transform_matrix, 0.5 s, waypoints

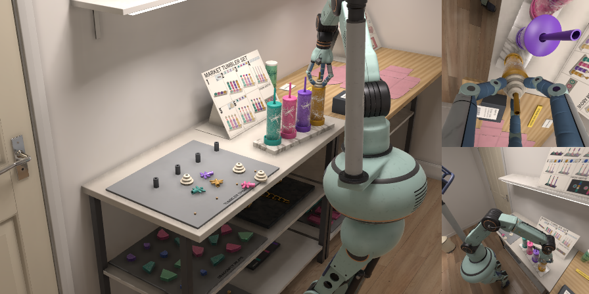R 379 -437 215, 4 0 -100, 97 -22 4, 35, tips 0 -26 146, 22 12 147, -23 13 146. Base. Camera -672 1695 1057, 53 -72 -44, -81 -59 0
matrix: 0.221 0.974 0.044 0.379 0.975 -0.222 0.004 -0.437 0.014 0.042 -0.999 0.215; gripper: 0.035; thumb: 0.000 -0.026 0.146; index: 0.022 0.012 0.147; middle: -0.023 0.013 0.146
base: 0.000 0.000 0.000

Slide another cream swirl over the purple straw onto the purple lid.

matrix: 0.221 0.974 0.043 0.379 0.975 -0.222 0.006 -0.437 0.015 0.041 -0.999 0.213; gripper: 0.048; thumb: 0.000 -0.032 0.146; index: 0.028 0.016 0.147; middle: -0.028 0.017 0.146
